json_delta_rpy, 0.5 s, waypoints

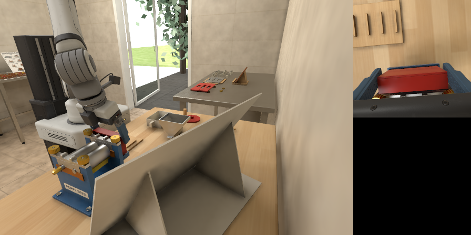R 390 -181 976, -1 31 -95, 100 -3 -3, 103. Base. Camera 786 -554 1245, -39 83 -39, 91 41 -2

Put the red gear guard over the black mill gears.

{"arm": {"position": {"x": -1.3, "y": 0.3, "z": 5.1}, "rotation": {"roll": -0.2, "pitch": -1.2, "yaw": 0.2}, "grip": 0.85}}
